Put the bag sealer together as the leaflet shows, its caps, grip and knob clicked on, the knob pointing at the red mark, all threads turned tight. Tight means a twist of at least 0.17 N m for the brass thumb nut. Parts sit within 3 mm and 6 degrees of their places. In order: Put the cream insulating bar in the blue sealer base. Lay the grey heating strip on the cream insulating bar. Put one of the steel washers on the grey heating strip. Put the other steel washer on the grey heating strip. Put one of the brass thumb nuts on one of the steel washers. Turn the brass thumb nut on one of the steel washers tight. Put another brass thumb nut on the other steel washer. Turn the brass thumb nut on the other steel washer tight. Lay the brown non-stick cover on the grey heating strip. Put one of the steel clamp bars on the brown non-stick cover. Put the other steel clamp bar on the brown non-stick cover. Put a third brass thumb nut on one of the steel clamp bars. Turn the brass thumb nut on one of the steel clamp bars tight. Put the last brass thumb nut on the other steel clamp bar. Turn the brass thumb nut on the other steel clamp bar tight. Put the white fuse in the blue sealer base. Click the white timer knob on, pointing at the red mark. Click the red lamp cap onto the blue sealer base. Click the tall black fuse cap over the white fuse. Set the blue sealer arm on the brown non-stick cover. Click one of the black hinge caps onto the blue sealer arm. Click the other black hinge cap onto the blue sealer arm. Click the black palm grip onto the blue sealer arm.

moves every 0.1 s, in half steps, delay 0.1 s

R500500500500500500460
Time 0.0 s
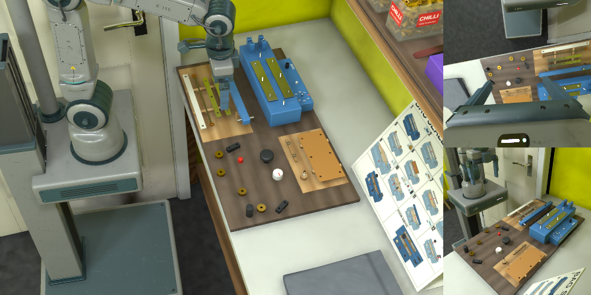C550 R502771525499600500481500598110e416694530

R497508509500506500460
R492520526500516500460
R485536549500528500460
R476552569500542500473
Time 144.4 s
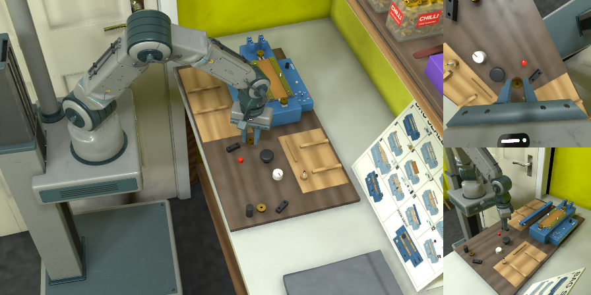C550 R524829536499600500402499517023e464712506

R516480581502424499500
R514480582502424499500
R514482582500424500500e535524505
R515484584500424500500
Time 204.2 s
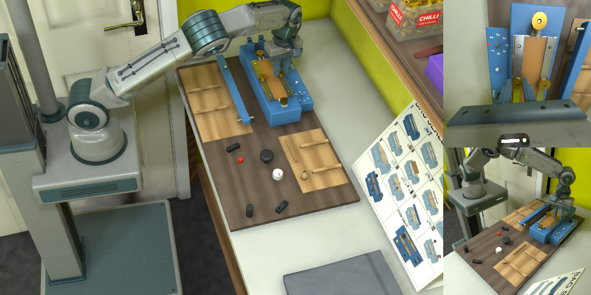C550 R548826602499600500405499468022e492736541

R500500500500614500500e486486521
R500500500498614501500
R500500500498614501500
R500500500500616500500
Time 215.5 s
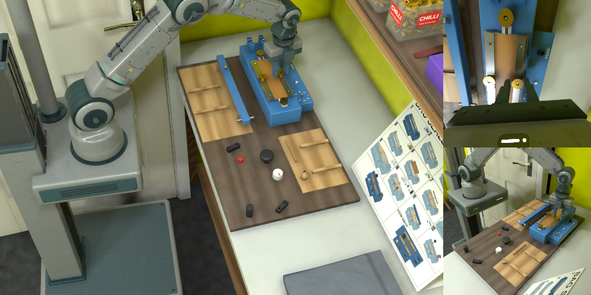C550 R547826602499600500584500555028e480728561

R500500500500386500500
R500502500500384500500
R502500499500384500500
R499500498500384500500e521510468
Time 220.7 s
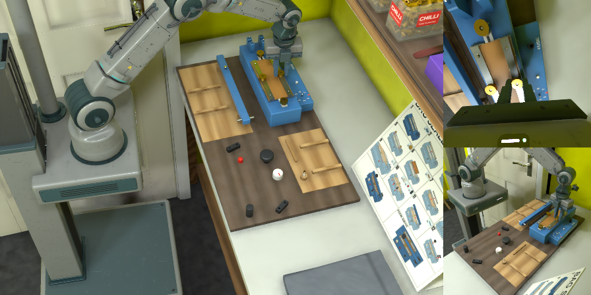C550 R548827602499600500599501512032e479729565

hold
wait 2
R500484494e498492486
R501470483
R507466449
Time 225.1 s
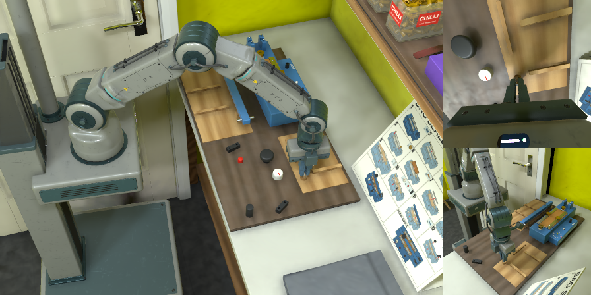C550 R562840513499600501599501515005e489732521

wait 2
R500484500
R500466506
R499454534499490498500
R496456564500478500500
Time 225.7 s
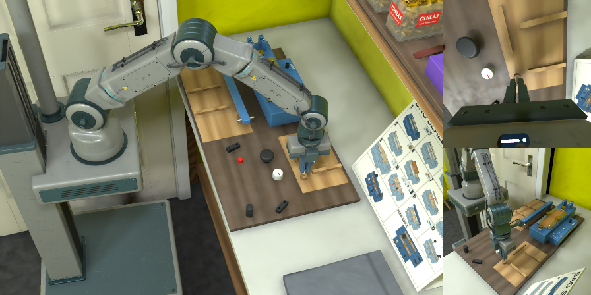C550 R562835514500600501599500516005e488730521

R495458588500468500500
R494460599500466500500
R494462603500464500500
R494466603501464502500
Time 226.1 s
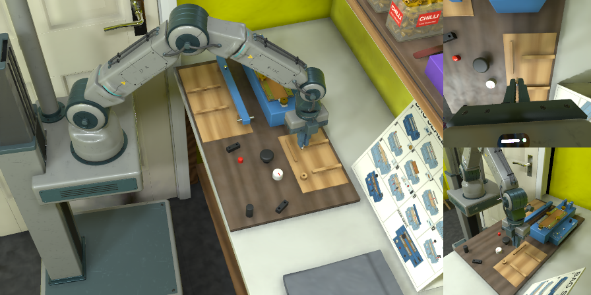C550 R560827533500600500593500537005e484725528

R496468602500464500500
R496468602500466500500
R494468605500464500500e495498531
R494472605500464500500
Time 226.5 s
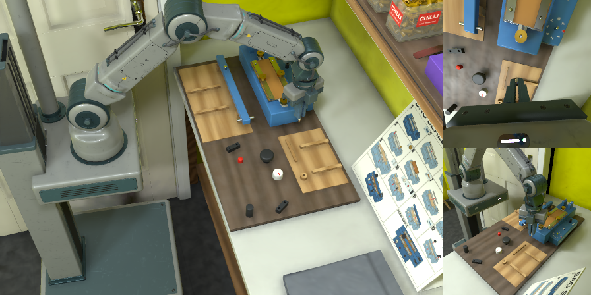C550 R559820554499600500580500560005e481723536

R494480605500464500500
R495486607500464500500
R496492609501462502500
R495500607500462500500
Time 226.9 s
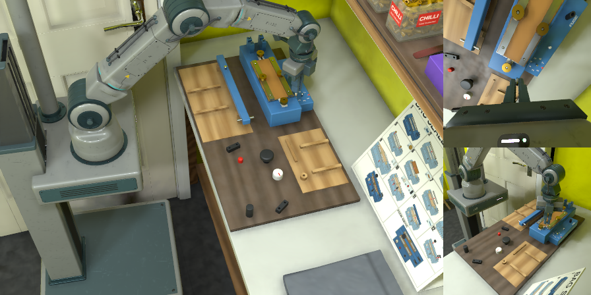C550 R557816576499600500561500579005e482724544

R493508607500464500500
R493514607500464500500
R495518607500464500500
R494522605502464499500
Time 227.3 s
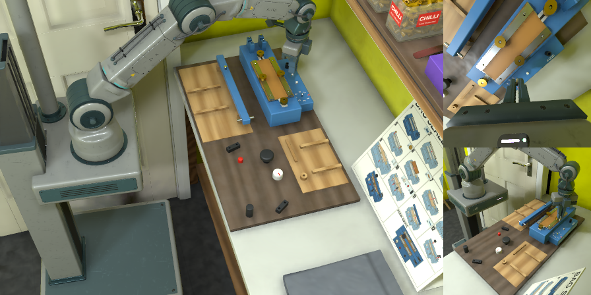C550 R556817599499600500538501593005e484730554

R495524601502466499500
R496528590500468500500
R496528564500478500500
R499524534500488500500
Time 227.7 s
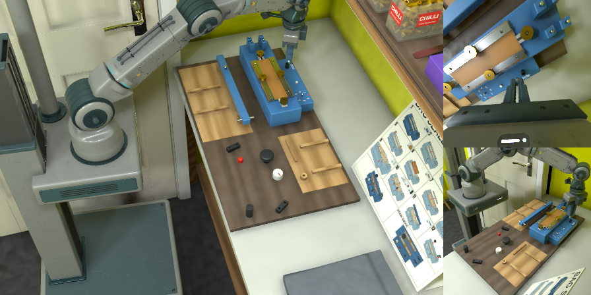C550 R554823619499600500515501599005e488740565

R499512511502494499500
hold
hold
hold
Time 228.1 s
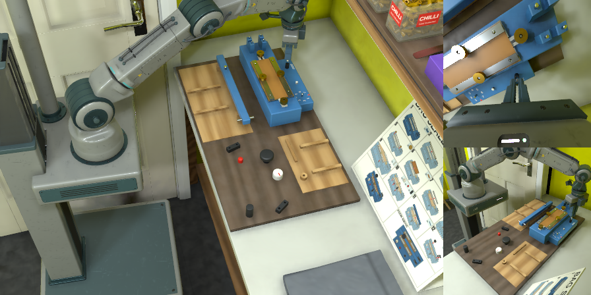C550 R554825621499600500511500599005e488743568

R502502499
R502504499500502500500
R499506498500512500500
R499504498499522498500
R500502500499528498500
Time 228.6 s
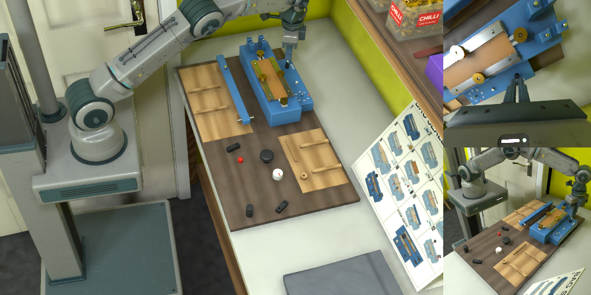C550 R554826621499600500515500599005e489744568

R500504500500528500500
R500504500500528500500
R500506500500528500500
R500504500500518500500e503502497
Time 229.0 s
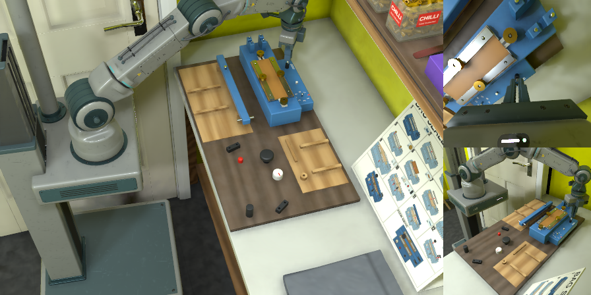C550 R554827621499600500534500594005e488743569

hold
hold
hold
R500504500
R500510500
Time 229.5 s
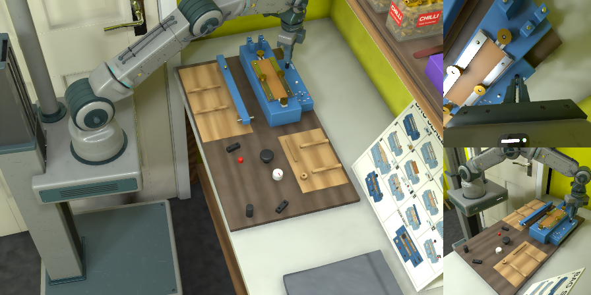C550 R554827621499600500541500591005e488744569

R500514500
R500512500
R502510499
hold
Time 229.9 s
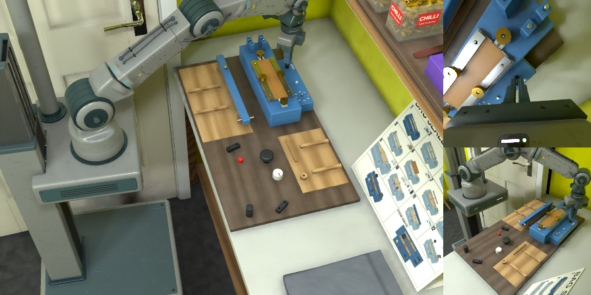C550 R554830621499600500541500591005e489745569

R500504500
hold
hold
hold
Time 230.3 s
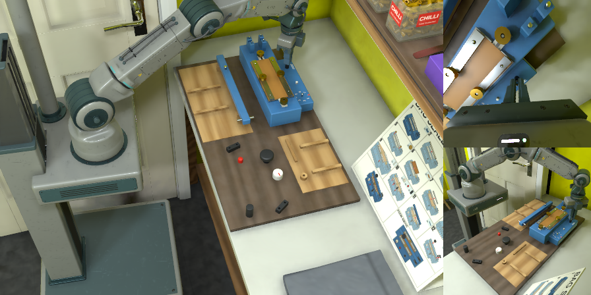C550 R554831621499600500541500591005e489745569

R500498500500500500510
R500500500500500500509
hold
R499500498
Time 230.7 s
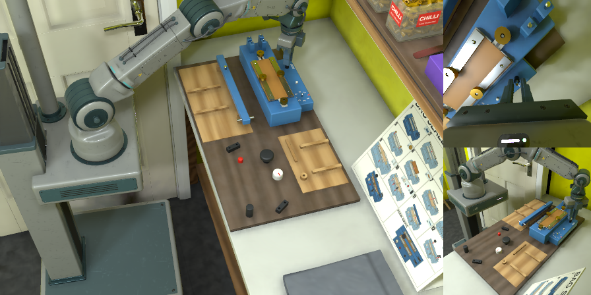C550 R554831621499600500541500591014e489745569

hold
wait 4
R500484500
R499468492500502500500
R496456463500506500500
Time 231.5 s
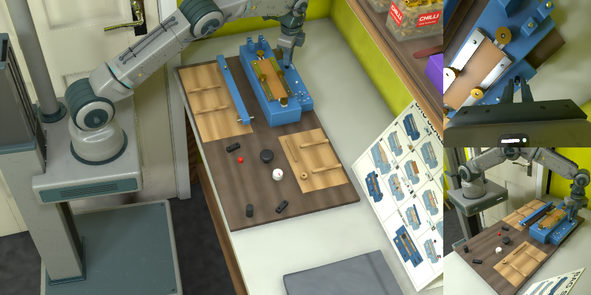C550 R554830621499600500541500591014e488744569

R492456431500512500500
R489462407500514500500
R488472399500516500500
R487484397500516500500
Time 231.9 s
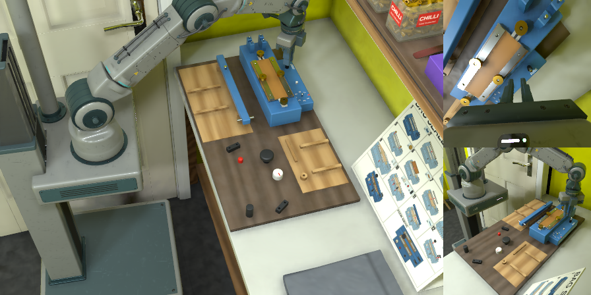C550 R553821609500600500548500588014e485734561

R487490395500518500500
R487494395501518502500
R487496395501518502500
R489500394500516500500
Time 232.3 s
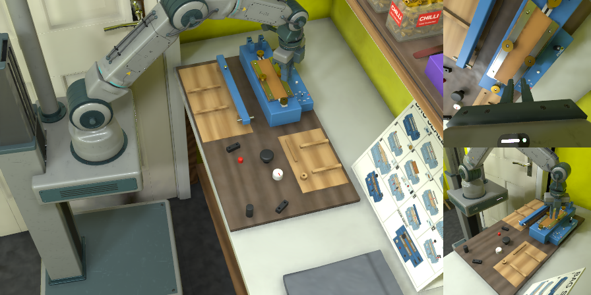C550 R551819587500600500558500581014e480723549

R487502395500516500500
R487510395498516501500
R487518397498516501500e489486453
R488524399500518500500
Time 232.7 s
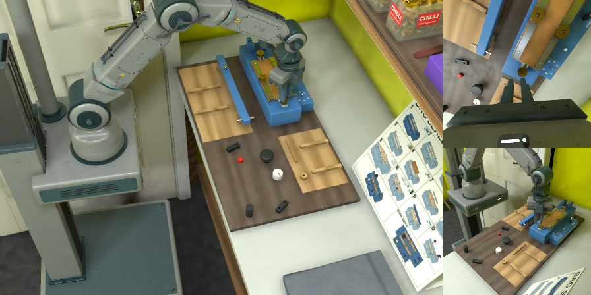C550 R548819565500600501567500574014e475717540

R488528399500518500500
R489534401500516500500
R489538403500516500500
R489540403500516500500
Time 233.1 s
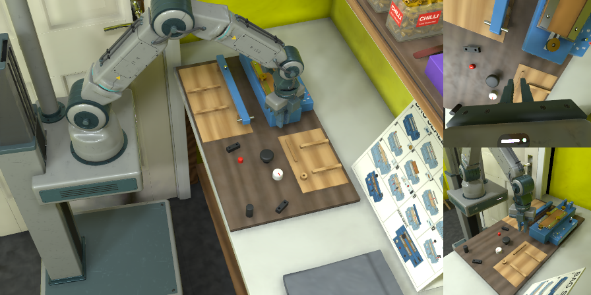C550 R546825544500600501576500565014e475716531

R487540403500516500500
R487538408498514501500
R490536417498512501500
R493532441500510500500
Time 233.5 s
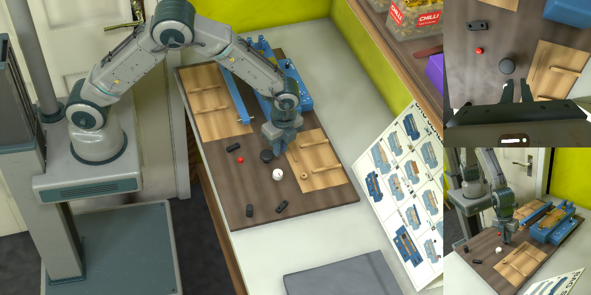C550 R544834524500600501583500556014e476718523

R495524464
R498512486500502500500
hold
hold
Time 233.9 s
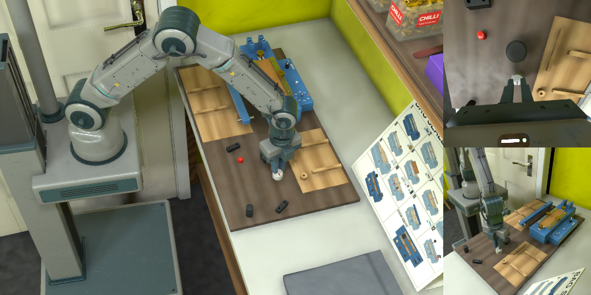C550 R543839515500600501585500552014e478720519

R500500500
R500500500500500500528
hold
hold
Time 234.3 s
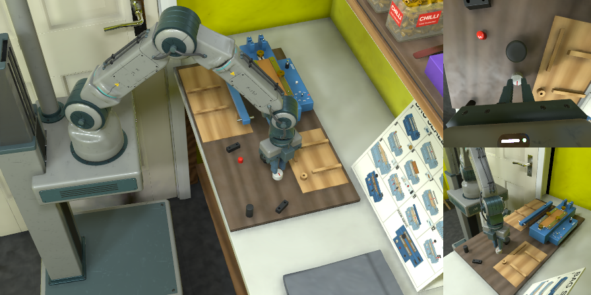C550 R543839515500600501585500552032e478720519

hold
R500502500
R500510500
R502520499
R502526499
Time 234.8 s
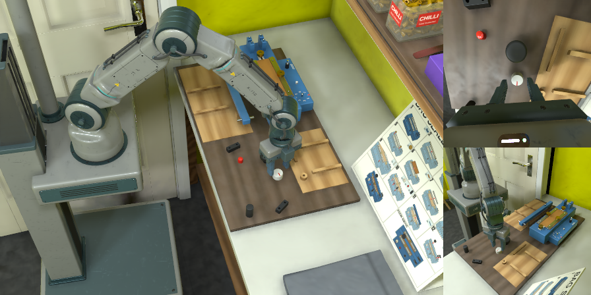C550 R543840515500600501585500552042e479721519

R500526500
R498520501
R500514500
hold
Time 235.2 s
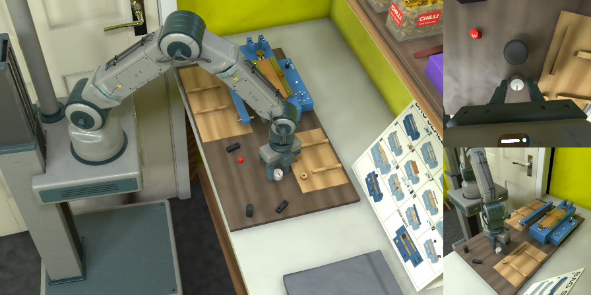C550 R543845515499600501585500552042e481723519

hold
hold
R500500500500500500460
R500500500500500500460
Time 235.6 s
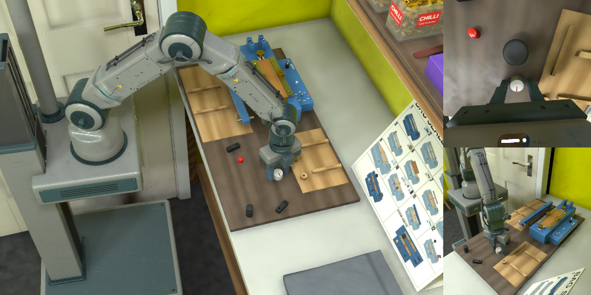C550 R543845515500600501585500552042e482724519

R500500500500500500460
hold
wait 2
R502480508500494500500
R504460520500486500500
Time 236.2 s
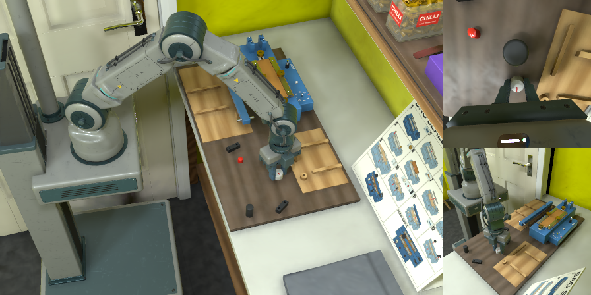C550 R543845515499600501585500552028e482724519

R512440544500470500500
R520432569500456500500
R528438586498444501500
R529450596500438500500e500496519
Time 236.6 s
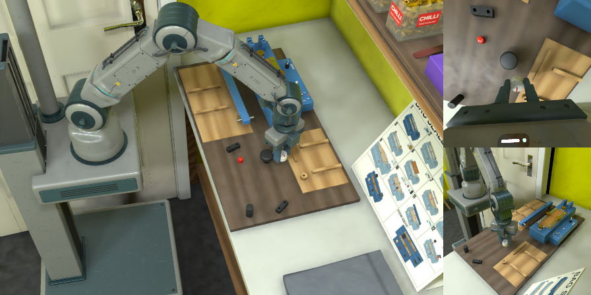C550 R546833526500600500570500572028e478719522

R532458599500434500500e507504516
R532462599500434500500
R531466601500434500500
R532470603500432500500
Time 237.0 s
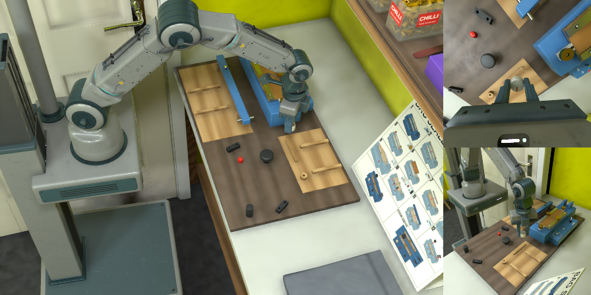C550 R553824547500600500529500596028e479720527

R532478603500432500500
R532492605500430500500
R533506607500430500500
R534518603500432500500
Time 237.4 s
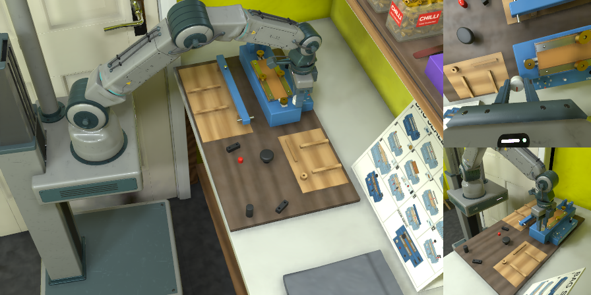C550 R559820569499600500479500598028e484726533

R530532593500438500500
R525544578500448500500
R515544546502470499500
R506536517502488499500
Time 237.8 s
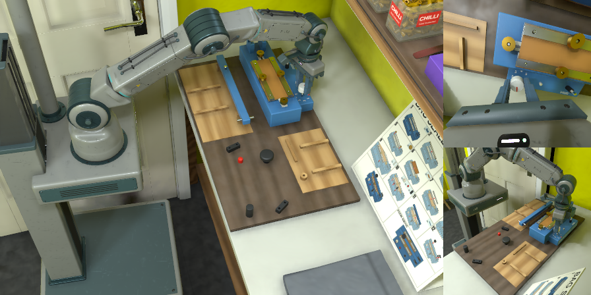C550 R565828587499600500441500581028e493738543

R500520500
hold
hold
hold
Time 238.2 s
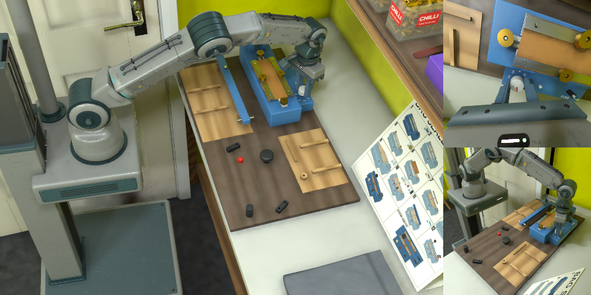C550 R565831587499600500440499580028e495741544

R498502501
R498504501
R500506500499508498500
R500504500499516498500
R500504500500520500500
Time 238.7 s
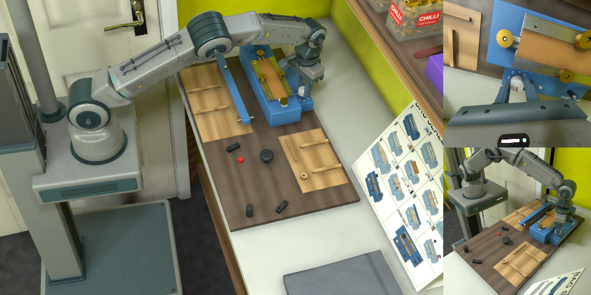C550 R565832587499600500441500581028e495741544

R500502500500520500500
R499504498500520500500
R500502500500518500500
R500502500500512500500
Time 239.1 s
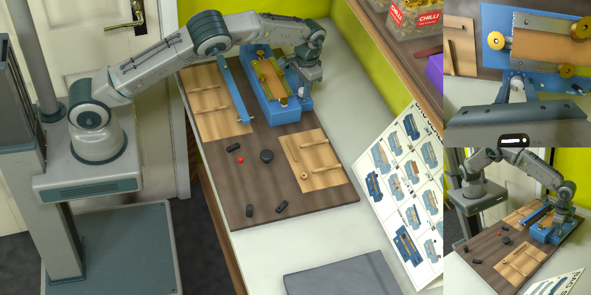C550 R565833588500600500454500589028e495741545

hold
hold
hold
R500506500
R500512500
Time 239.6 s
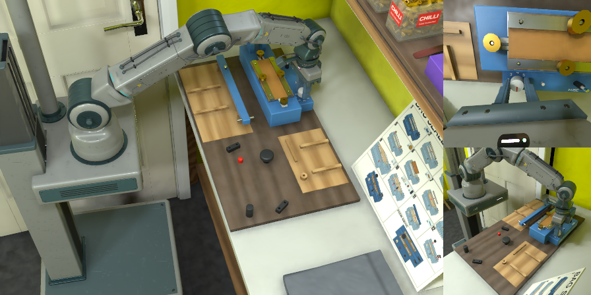C550 R565833588500600500458500591028e495741546

R500518500
R500518500
R500518500
R500524500
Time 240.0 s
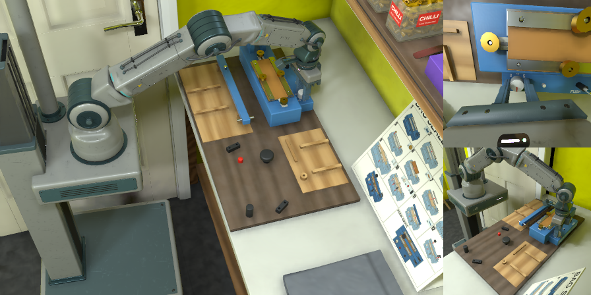C550 R565835588500600500458500591028e495742546

hold
hold
hold
R500510500
R500500500
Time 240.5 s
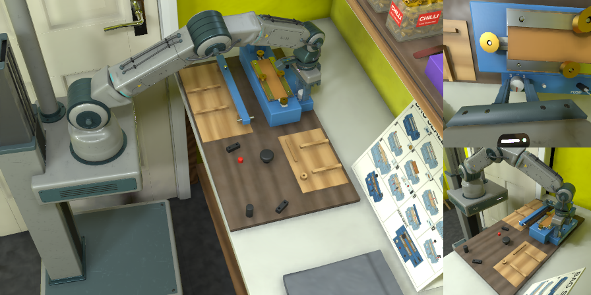C550 R565836588500600500458500591028e495742546

R500496500
R500492500
hold
hold
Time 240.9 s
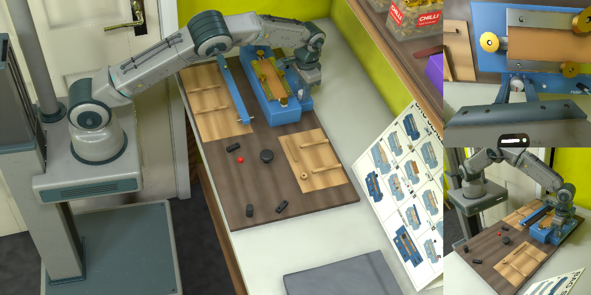C550 R565836588499600500458500591028e495742546

R500492500500500500510
R500492500500500500508
hold
hold
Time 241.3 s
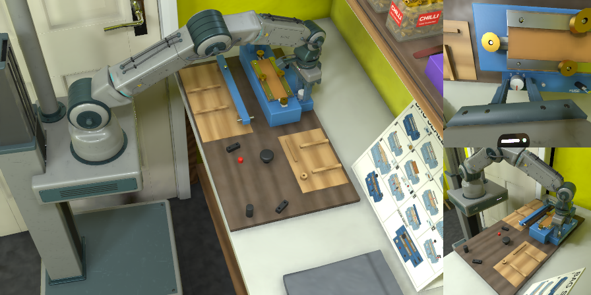C550 R565834588500600500458500591036e495742546

hold
hold
R500482500
R497462497500502500500e492484488
R482444478500504500500
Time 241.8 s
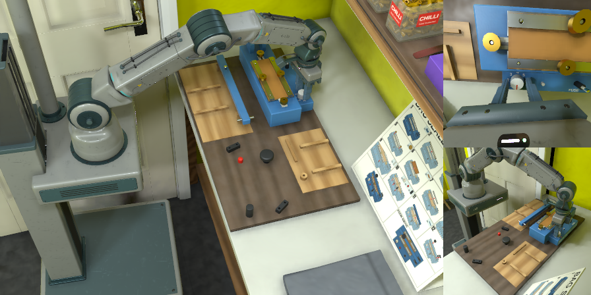C550 R565832588499600500458500591036e495741546

R464438455500506500500
R445446436500508500500
R433464423500510500500
R428482414501512502500
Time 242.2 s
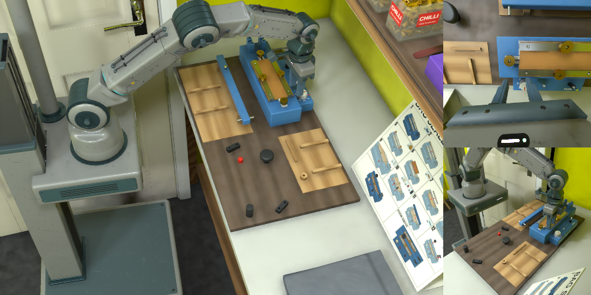C550 R556821578500600500463500593036e487729539

R427490410501512502500
R427502412500512500500
R428514414500512500500
R428530416499512503500
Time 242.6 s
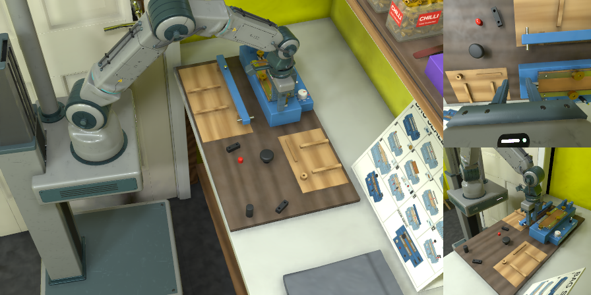C550 R541820559500600500471500596036e474716529

R431540417499510503500
R432546419500510500500
R434550421500510500500
R437550424500510500500
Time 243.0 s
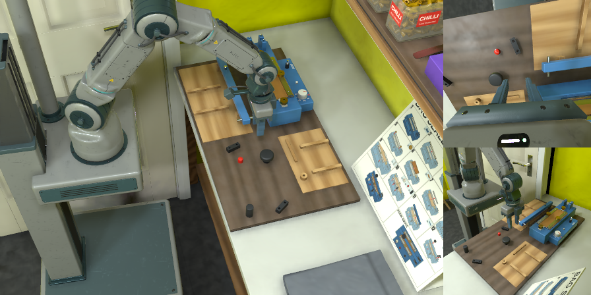C550 R527829542500600500478500598036e466710523

R444550432501510502500
R459540450
R474530471500504500500
R489516487
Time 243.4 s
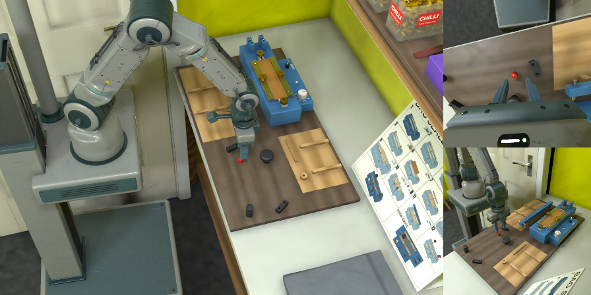C550 R517838530500600501484499599036e464709518

hold
hold
hold
R501500502500500500492
R500500500
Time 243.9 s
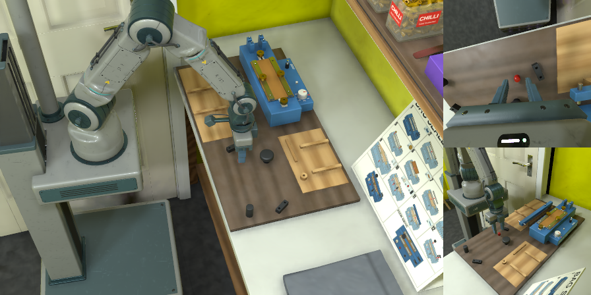C550 R516839528500600501485499599036e464710517

hold
hold
hold
R501510502
R501520502498500501500
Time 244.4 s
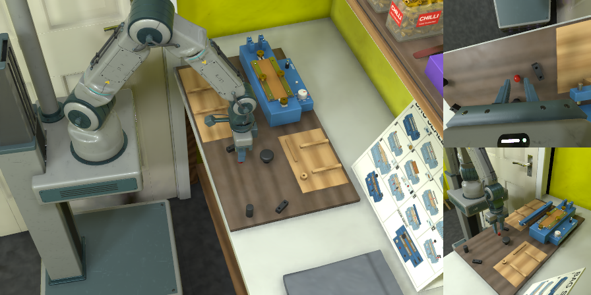C550 R516839528500600501485499599028e464710517

R500526500
R500524500500500500500
R500518500
R500512500
